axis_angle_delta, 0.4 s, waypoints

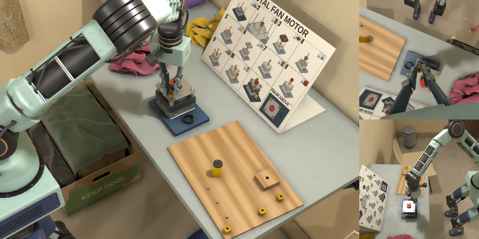R 530 76 130, 0 0 -100, -53 85 0, 17. Base. Camera -60 -761 1092, 41 55 -73, 80 -59 0

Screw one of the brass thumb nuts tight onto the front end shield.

position: 0.0 0.0 -0.8; gripper: 0.0
base: 0.0 0.0 0.0
